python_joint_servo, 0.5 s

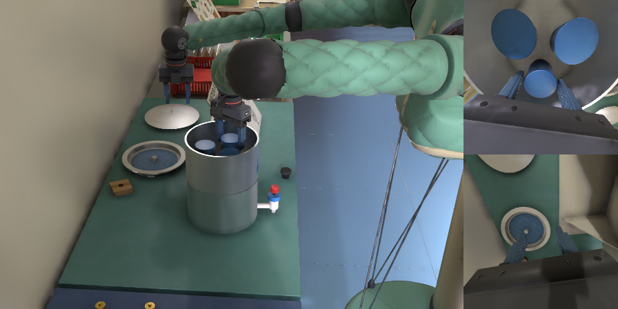R joints 64 45 -68 92 -108 93 129, 842 -288 201, 0 0 -100, -100 -8 0, 57. L joints 102 29 -117 116 89 -66 -40, 646 19 225, 0 0 -100, 82 -58 0, 67. Torso joints 732. Base. Camera 550 1469 1058, 5 -85 -52, -100 -6 0
right.servo_j([1.124, 0.789, -1.190, 1.612, -1.886, 1.623, 2.246])
right.gripper.move(0.057)
left.servo_j([1.772, 0.499, -2.049, 2.019, 1.559, -1.147, -0.705])
left.gripper.move(0.067)
torso.move(0.732)
base.move(0.000, 0.000, 0.000)

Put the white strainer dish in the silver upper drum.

right.servo_j([1.124, 0.664, -1.221, 1.457, -1.931, 1.587, 2.221])
right.gripper.move(0.034)
left.servo_j([1.837, 0.571, -2.018, 2.010, 1.644, -1.199, -0.810])
base.move(0.000, 0.000, 0.001)
